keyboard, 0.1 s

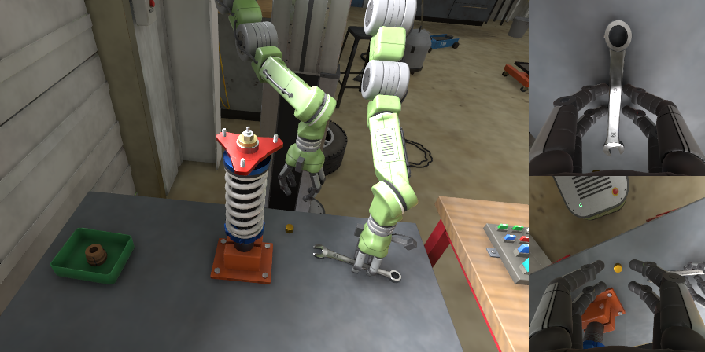R 135 598 641, 0 100 0, 90 0 -43, 34, tips 18 -25 146, 18 26 147, -18 25 146, -18 -25 147. L 306 712 488, 0 100 -1, -34 -1 -94, 19, tips 18 15 147, 18 -19 146, -18 -21 146, -18 16 146. Base. Camera 726, 4 65 76, 100 -6 0

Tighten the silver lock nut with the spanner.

L> x17 thumb 0 -2 -1 index 0 2 -1 ring 0 -2 0
